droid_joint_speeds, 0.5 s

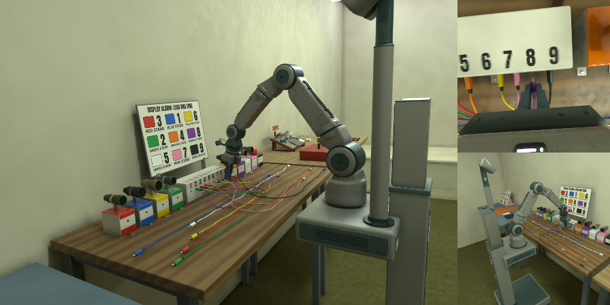R joints 6 31 1 105 3 30 -11, 614 -45 53, 26 1 -97, 5 -100 0, 11. Torso joints 485. Base. Camera -228 1177 440, 55 -81 -18, -83 -55 -5

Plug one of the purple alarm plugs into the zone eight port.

[0.00, 0.05, 0.00, -0.10, 0.00, 0.04, 0.01, 1.00, 0.000, 0.000, 0.000, 0.000]
